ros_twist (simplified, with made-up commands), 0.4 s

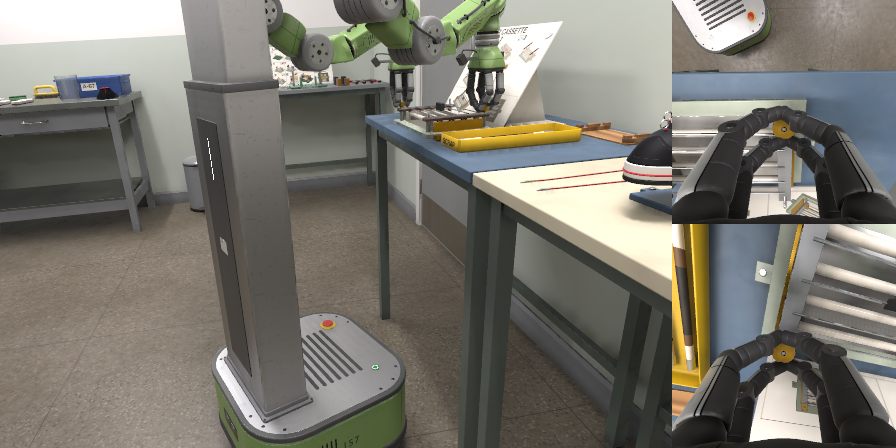R 548 -88 888, 0 0 -100, 10 99 0, 0, tips 19 -6 146, 18 2 144, -18 5 146, -18 -1 144. L 484 182 888, 0 0 -100, 39 92 0, 0, tips 19 0 144, 18 -6 146, -18 -2 144, -18 6 147. Base. Camera -446 -997 1055, 46 81 -35, 86 -51 -6

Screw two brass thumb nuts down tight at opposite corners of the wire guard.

right_twist: {linear: {x: 0.001, y: -0.001, z: 0.001}, angular: {x: 0.01, y: 0.01, z: -2.23}}
right_gripper: {position: 0.000}
right_thumb: {thumb_x: 0.000, thumb_y: 0.000, thumb_z: 0.000}
right_index: {index_x: 0.000, index_y: 0.000, index_z: 0.000}
right_middle: {middle_x: 0.000, middle_y: 0.000, middle_z: 0.000}
right_ring: {ring_x: 0.000, ring_y: 0.000, ring_z: 0.000}
left_twist: {linear: {x: 0.000, y: -0.001, z: -0.002}, angular: {x: 0.02, y: 0.00, z: -2.23}}
left_gripper: {position: 0.000}
left_thumb: {thumb_x: 0.000, thumb_y: 0.000, thumb_z: 0.000}
left_index: {index_x: 0.000, index_y: 0.000, index_z: 0.000}
left_middle: {middle_x: 0.000, middle_y: 0.000, middle_z: 0.000}
left_ring: {ring_x: 0.000, ring_y: 0.000, ring_z: 0.000}
cmd_vel: {linear: {x: 0.000, y: 0.000}, angular: {z: 0.000}}
